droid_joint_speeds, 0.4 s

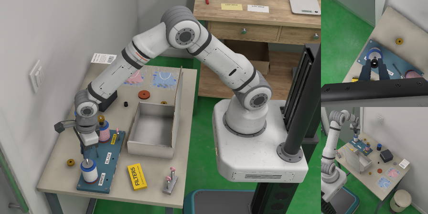R joints -16 37 96 4 38 -18, 639 173 164, 14 8 -99, 51 -86 0, 16. Torso joints 596. Base. Camera 361 985 1182, 1 -72 -70, -100 -2 0

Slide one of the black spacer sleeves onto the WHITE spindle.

[0.00, 0.03, 0.01, 0.00, -0.04, -0.01, 0.92, 0.000, 0.000, 0.000, 0.000]
